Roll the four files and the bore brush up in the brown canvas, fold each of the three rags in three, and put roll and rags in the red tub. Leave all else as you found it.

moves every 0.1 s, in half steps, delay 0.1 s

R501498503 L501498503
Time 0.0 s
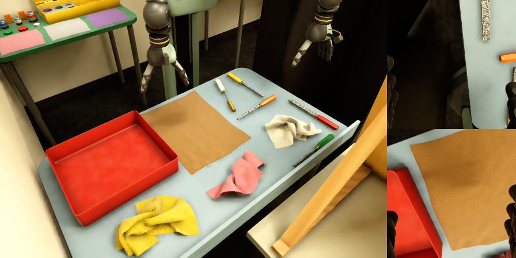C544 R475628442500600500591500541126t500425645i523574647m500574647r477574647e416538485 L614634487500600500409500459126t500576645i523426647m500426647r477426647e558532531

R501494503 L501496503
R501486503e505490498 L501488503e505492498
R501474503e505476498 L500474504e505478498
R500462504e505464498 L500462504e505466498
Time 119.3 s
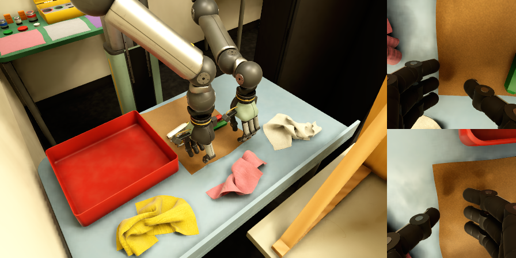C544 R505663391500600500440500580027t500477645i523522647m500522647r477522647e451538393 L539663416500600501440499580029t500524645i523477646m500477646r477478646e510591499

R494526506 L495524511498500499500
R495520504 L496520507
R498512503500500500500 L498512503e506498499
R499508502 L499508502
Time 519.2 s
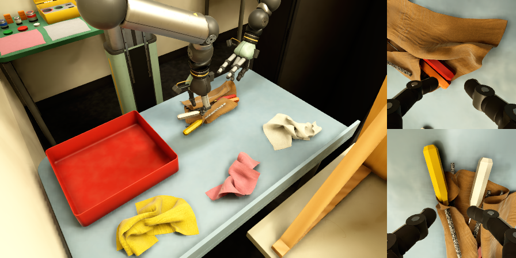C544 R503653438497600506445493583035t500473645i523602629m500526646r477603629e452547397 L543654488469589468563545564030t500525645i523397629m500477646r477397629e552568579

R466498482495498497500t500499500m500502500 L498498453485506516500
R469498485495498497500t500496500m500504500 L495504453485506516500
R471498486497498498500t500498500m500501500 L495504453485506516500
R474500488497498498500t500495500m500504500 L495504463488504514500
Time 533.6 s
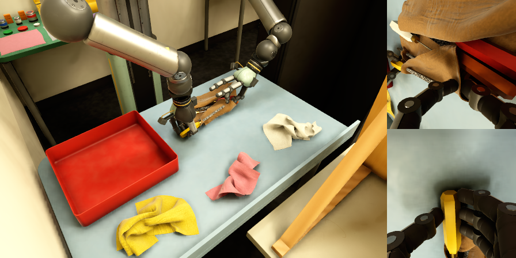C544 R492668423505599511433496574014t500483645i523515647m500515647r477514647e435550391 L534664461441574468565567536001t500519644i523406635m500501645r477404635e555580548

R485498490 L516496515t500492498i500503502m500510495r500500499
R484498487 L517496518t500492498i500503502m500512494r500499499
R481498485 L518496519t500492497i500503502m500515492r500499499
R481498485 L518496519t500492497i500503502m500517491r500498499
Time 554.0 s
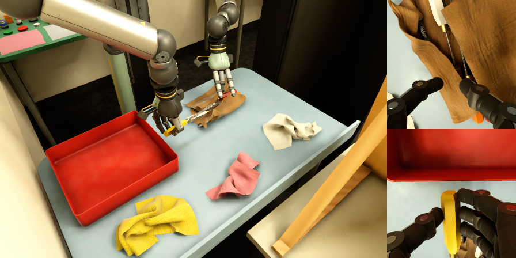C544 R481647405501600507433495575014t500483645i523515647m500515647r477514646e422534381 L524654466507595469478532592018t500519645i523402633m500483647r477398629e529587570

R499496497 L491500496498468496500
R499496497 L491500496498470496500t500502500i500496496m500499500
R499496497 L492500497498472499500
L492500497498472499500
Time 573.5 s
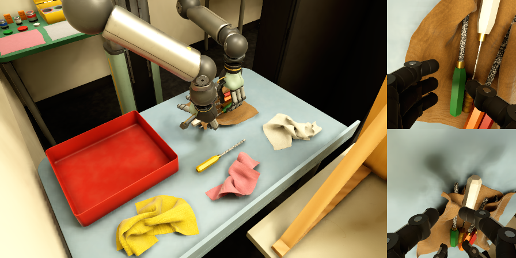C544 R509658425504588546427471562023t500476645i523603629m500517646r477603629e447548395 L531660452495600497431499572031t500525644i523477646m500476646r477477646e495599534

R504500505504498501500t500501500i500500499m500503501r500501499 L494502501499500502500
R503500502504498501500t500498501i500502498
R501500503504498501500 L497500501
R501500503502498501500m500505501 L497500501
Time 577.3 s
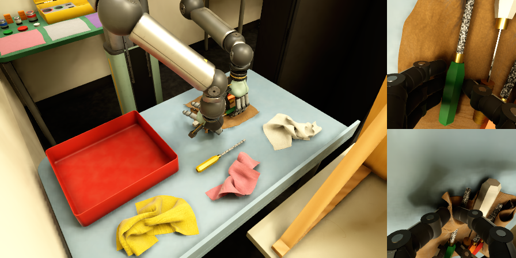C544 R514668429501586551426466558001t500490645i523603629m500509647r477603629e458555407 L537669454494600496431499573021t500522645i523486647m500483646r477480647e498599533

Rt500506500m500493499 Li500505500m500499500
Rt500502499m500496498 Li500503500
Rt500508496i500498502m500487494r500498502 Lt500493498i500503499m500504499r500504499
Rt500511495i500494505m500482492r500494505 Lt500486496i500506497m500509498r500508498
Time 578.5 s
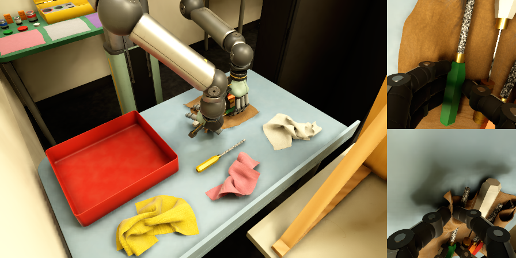C544 R514668429501586551426466558000t500491646i523590639m500508648r477591639e458555407 L537669454494600496431499572016t500520644i523491646m500486647r477484646e498599533

Rt500514494i500493504r500498501
Rt500514493i500494503m500478489r500497502 L501498506
R497496501t500515493r500496502 L504498508
R496494499i500497501m500477489 L509496511
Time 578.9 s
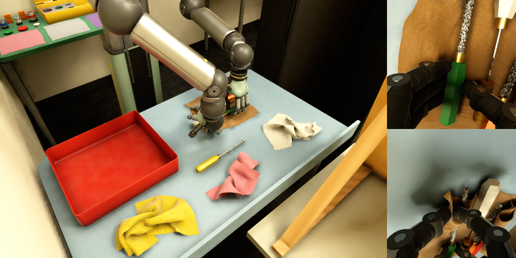C544 R514668429501586551426466558000t500491646i523581644m500508648r477587641e458555407 L537669454494600496431499572016t500520644i523491646m500486647r477484646e498599534

R494494498i500498501m500477488r500499501 L513494513
R494496498t500516493m500476488r500498501 L514496514t500487495i500507497r500506498
R494496498r500499501 L516498515t500491497i500506498m500506498r500504499
R494496498t500516492m500475487r500501499 L518496517
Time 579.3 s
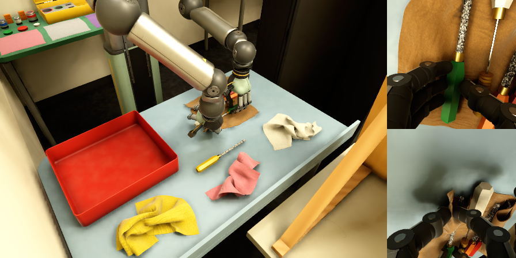C544 R514668429501586551426466558000t500491646i523578645m500508648r477585642e457555406 L539668456494600496431499572011t500517643i523492646m500488646r477486645e497599534

R492498497r500501499 L518496517
R491498496t500518491m500473485r500502499 L518496519
R491498496r500499500 L520496520t500490497i500509496m500506498
R492498494i500501499m500472484r500499500 L520496520
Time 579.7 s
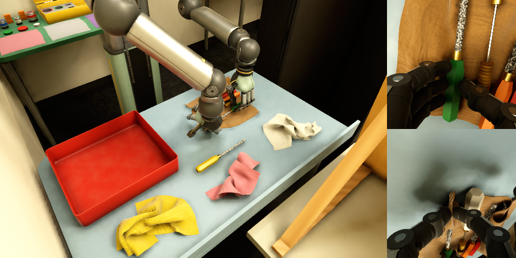C544 R513667428501586551426466558000t500491646i523578645m500508648r477585642e456554405 L544668459494600496431499572010t500517643i523492646m500489646r477487645e496599534

R494498498t500519490m500471483r500501499 L518496517t500496499i500505498m500504499r500501500
R494496498m500470483r500498501 L518496517t500500501i500502499m500501500r500499500
R493496500i500499500r500497502 L516496513i500501500
L511498509t500498500m500502500r500501500
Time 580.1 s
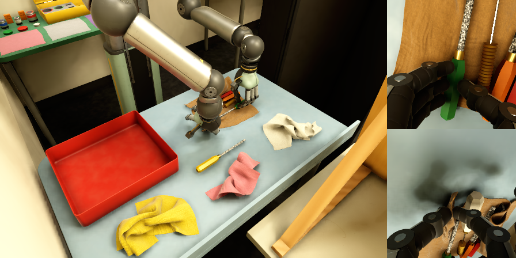C544 R512667427501586551426466558000t500491646i523579644m500508648r477584642e455554404 L548667463494600496431499572009t500516644i523494645m500490646r477486646e495599534

Rr500498501 L506498506t500497499
R497498501r500500499 L502498504i500501500
Rr500501499 Lm500503499r500502500
Rr500499500
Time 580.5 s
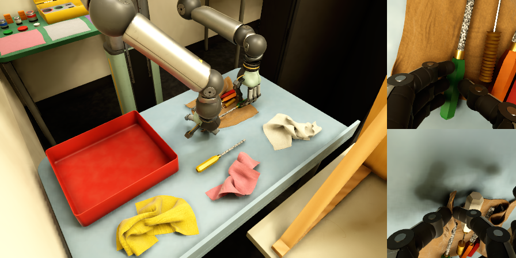C544 R511667427501586551426466558000t500491646i523577645m500508648r477581644e455554404 L550667465494600496431499572008t500516644i523495645m500490646r477486646e495599533

Rr500497501 Lt500497499i500501500
hold
hold
R499498497498500499500
R501498491494502498500 L499500502
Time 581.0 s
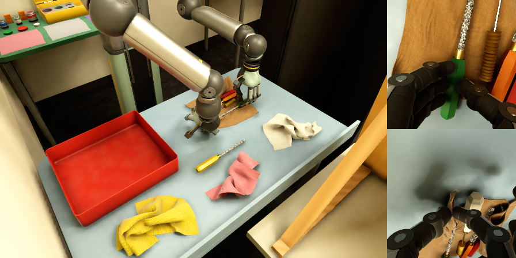C544 R511667427501586551426466558000t500491646i523577645m500508648r477578645e455554404 L550667465494600496431499572008t500516644i523495646m500491646r477487646e495599533

R503498481488504499500
R504498472484504499500 L499500502i500502500m500502500
R506498466481504497500 L501502503
R505498463479506498500 Lr500502499
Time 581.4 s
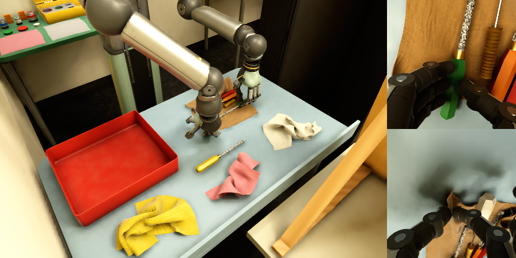C544 R512667423503590544427471562000t500491646i523577645m500508648r477578645e454553402 L550667465494600496431499573008t500516644i523495646m500491646r477487646e495599533

R504498464479506498500 L501502503
R505498467482504498500 L501504503
R503498473487504498500
R500498481488502499500 L501504503
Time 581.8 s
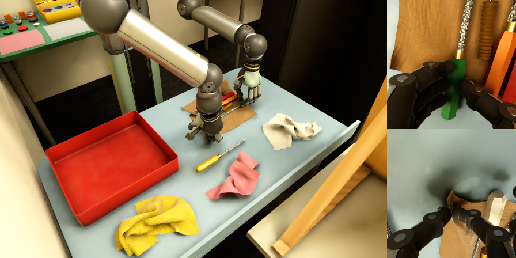C544 R514667415506595530429483568000t500491646i523577645m500508648r477578645e452551400 L551667465494600496431499573008t500516644i523495646m500491646r477488645e495599533

R499498490493502500500
hold
L498504503
Li500503498r500501500
hold
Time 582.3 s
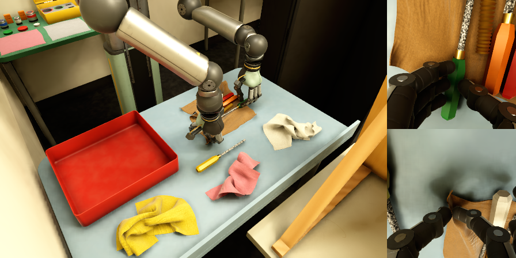C544 R515667413507596526430486570000t500491646i523577645m500508648r477578645e452550399 L551667465494600496431499573008t500517644i523495646m500491646r477488645e495599533

hold
hold
hold
hold
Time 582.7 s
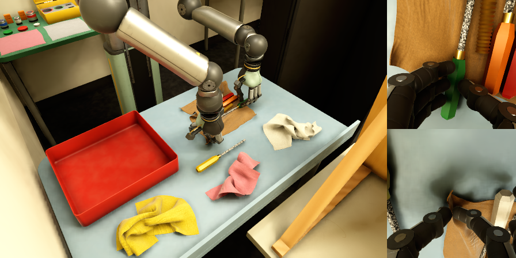C544 R515667413507596526430486570000t500492645i523577645m500508648r477578645e452550399 L551667465494600496431499573008t500517644i523495646m500491646r477488646e496599533

hold
R497500498 L497504501500498500500
R497502498 L498502496500496500500
R497504498 L497502491500494500500
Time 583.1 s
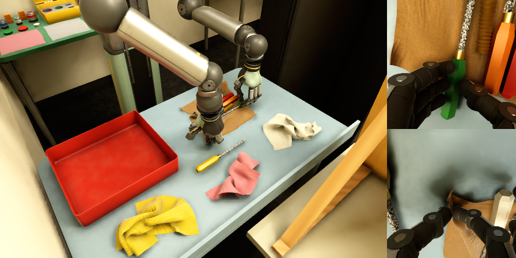C544 R515667413507596526430486570000t500492645i523577645m500508648r477578645e452550399 L551667465494600495431499572008t500517644i523495646m500491646r477488646e496599533

R498504496 L497502486502492501500
R497504498 L494500487502492501500
L492500487500494500500
R497500501 L486500488
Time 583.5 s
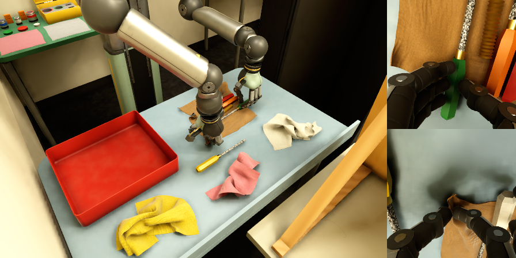C544 R515668412506596526430486570000t500492645i523577645m500508648r477578645e452551400 L550667462494600496427498569008t500517644i523496645m500491646r477487646e497599532

L482502488500498500500
L478502486500498500500
R499500502 L475500483500498500500
L473502482
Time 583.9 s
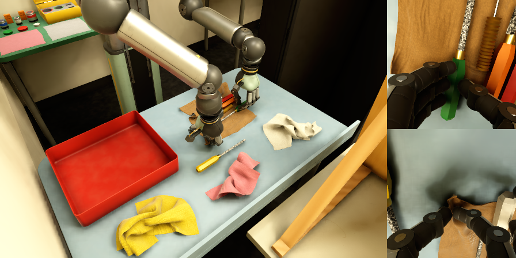C544 R514669412506596526430486570000t500492645i523577645m500508648r477578645e452551400 L547667459494600496426499567008t500517644i523496645m500491646r477488646e497599532

L472502481
L473502482500498500500
L476502486
L481502490
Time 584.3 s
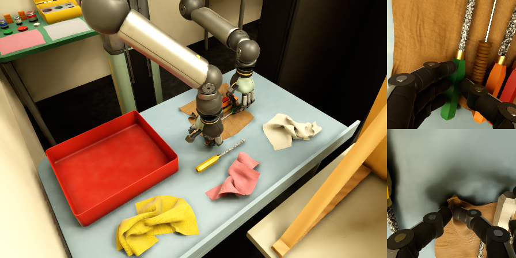C544 R514669412506596526430486570000t500492645i523577645m500508648r477578645e453551400 L542667455494600496425498566008t500517644i523496645m500491646r477488646e497599532

L486502493
hold
hold
hold
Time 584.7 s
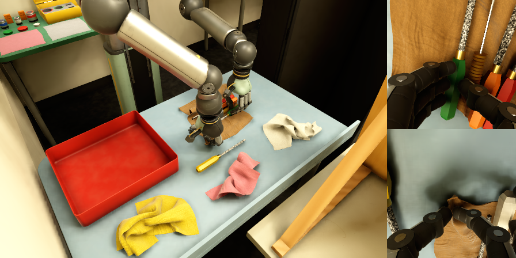C544 R514669412506596526430486570000t500492645i523577645m500508648r477578645e452551400 L539667453494600496425499566008t500517644i523496645m500491646r477487646e497599532

Lr500503499
hold
Lt500498500i500501500m500501500r500501500
Lt500499500i500501500m500500501r500499500
Lt500501500i500499500m500499500
Lr500499500
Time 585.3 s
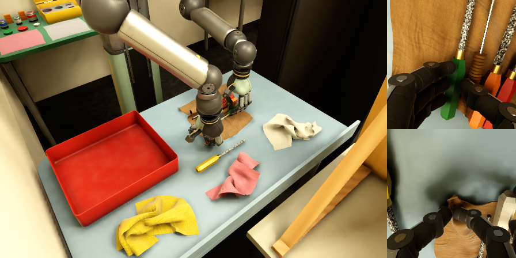C544 R514669412506596526430486570000t500492645i523577645m500508648r477578645e452551400 L539667453494600496425499566008t500517645i523496645m500491647r477487646e497599532

Lt500502500i500498500m500499500r500498500
Li500498500m500498500r500498500
Lt500506500i500494500m500494500r500494500
Lt500511500i500487501m500485500r500491501
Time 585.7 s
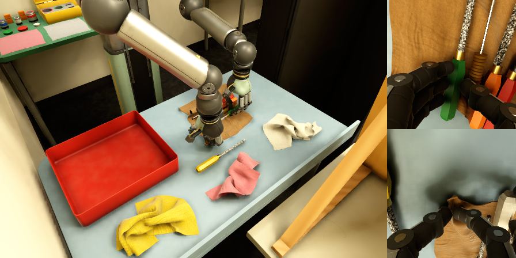C544 R514669412506596526430486570000t500492645i523577645m500508648r477578645e452551400 L539667453494600496425498566012t500519644i523494645m500489647r477485646e497599532

Lt500512500i500485501r500493501
Lt500511500i500488501m500492500
Rt500514493m500477488r500499501 Lt500508500m500498500
Rt500510496i500500501m500483493
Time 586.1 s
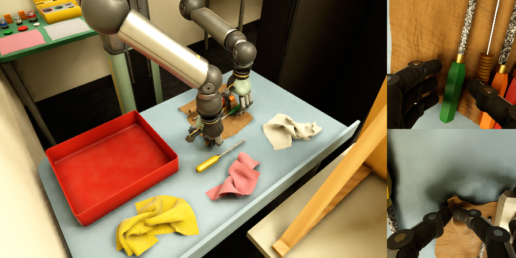C544 R514669412506596526430486570000t500492645i523577645m500508648r477578645e452551400 L539667453494600496425498566035t500529644i523479646m500476647r477478647e497599532

Lm500501500
Lt500502501
Rm500483492 Lt500501501
Lt500500501
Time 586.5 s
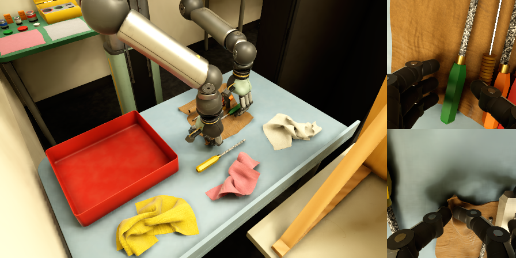C544 R514669412506596526430486570000t500491646i523578645m500508648r477577646e452551400 L539667453494600496425498566037t500532644i523478646m500477647r477478647e497599532

Lt500499501
Lt500498501
hold
Lt500498500
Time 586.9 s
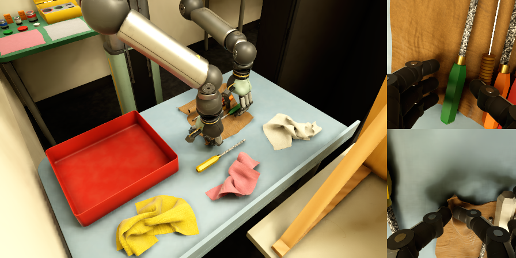C544 R514669412506596526430486570000t500491646i523577646m500508648r477577646e452551400 L539667453494600496425498566036t500531645i523477646m500477647r477478647e497599532

Lt500498499
Rm500482491
Rt500511495 Lt500498500
Rm500481491 Lt500498500
Rt500512495 Lt500497500
Rm500480491 Lt500497500
Rt500512494m500480490
Rt500513494m500479489
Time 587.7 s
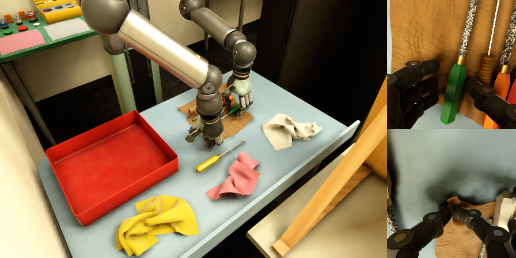C544 R515669412506596526430486570000t500491646i523577646m500508648r477577646e452551400 L539667453494600496425498566031t500526645i523477646m500477647r477478647e497599532

Rm500478489
hold
Rt500514494
Rm500477488
Rt500514493
Rt500515493m500476488
Rm500476487
Rm500475487
Rt500516492m500474486 L500490500t500503500i500497500m500497500r500497500
L501476498
L504464498i500497500m500497500r500497500
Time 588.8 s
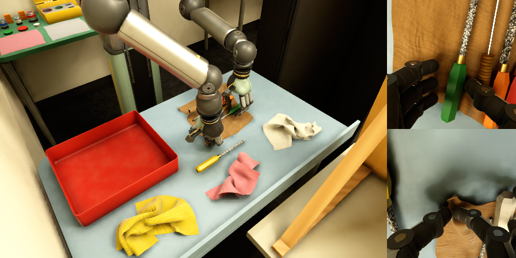C544 R515669412506596526430486570000t500491646i523577646m500508648r477577646e452551400 L539666453494600496425498566032t500526645i523476647m500476647r477476647e497599532

Rt500517492m500473485 L506456499t500503500i500496500m500497500r500496500
L517454497500504500500i500497500
Rt500517491m500472484 L534460492498514499500t500505500i500496500m500496500r500495500
Rt500518491 L551470488498522499500t500503500i500498500m500498500r500498500
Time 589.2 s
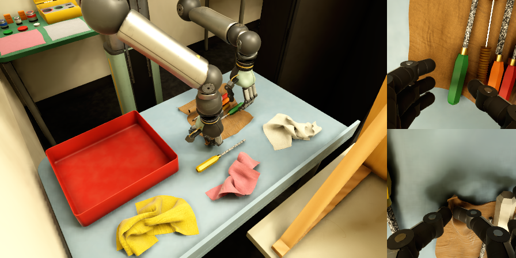C544 R514669412506596526430486570000t500492646i523577646m500508648r477577646e452551400 L542657452494600495427499568038t500529645i523472647m500473647r477472647e495598529

Rm500471484 L561480488498528499500t500505500i500495500m500495500r500495500
L560486485498532499500t500502500i500498500m500498500r500498500
Rm500470483 L552492484498532499500t500505500i500495500m500495500r500495500
L540496483499526497500t500502500i500498500m500498500r500498500
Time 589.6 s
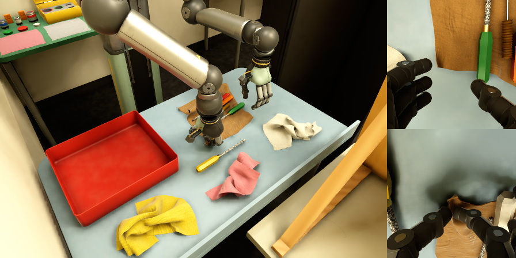C544 R515669412506596526430486570000t500492645i523577646m500508648r477577646e452551400 L555653448494600495443500582046t500533645i523469647m500469647r477469647e500598520

L529498485499520497500t500505500i500495500m500495500r500495500
L518498491498514499500t500505500i500495500m500495500r500495500
Lt500505500
hold
